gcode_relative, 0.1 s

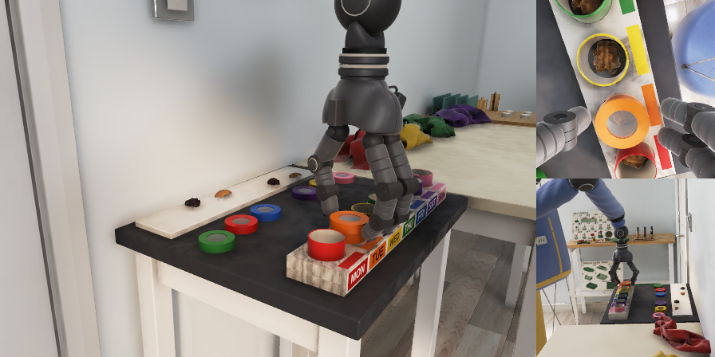R 526 132 66, 0 0 -100, -100 -6 0, 65, tips 0 -45 176, 15 43 178, -15 43 178. Camera 122 525 274, 81 -51 -28, -53 -85 1

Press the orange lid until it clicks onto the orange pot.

G91 G1 X2.3 Y2.7 Z5.7 A0.0 B0.0 C0.0 S58.9
M100 (thumb) 0.0 4.0 0.0
M100 (index) 0.0 -2.0 0.0
M100 (middle) 0.0 -3.7 0.0
